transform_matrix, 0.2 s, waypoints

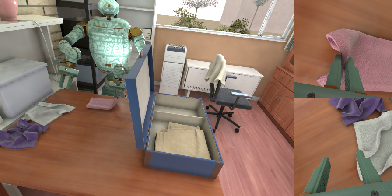R 702 -109 222, 51 -16 -85, -29 -96 0, 47. L 547 173 81, 26 -7 -96, 2 -100 7, 8. Base. Camera 1522 432 709, -85 -2 -52, -8 99 9
right matrix: 0.808 -0.294 0.511 0.702 -0.249 -0.956 -0.156 -0.109 0.534 -0.001 -0.845 0.222; gripper: 0.047
left matrix: 0.964 0.016 0.264 0.547 0.034 -0.997 -0.065 0.173 0.263 0.072 -0.962 0.081; gripper: 0.008
base: 0.000 0.000 0.000

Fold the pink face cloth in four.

right matrix: 0.808 -0.294 0.510 0.702 -0.249 -0.956 -0.156 -0.109 0.534 -0.001 -0.846 0.222
left matrix: 0.965 0.016 0.263 0.546 0.016 -1.000 0.001 0.155 0.263 0.004 -0.965 0.098; gripper: 0.005
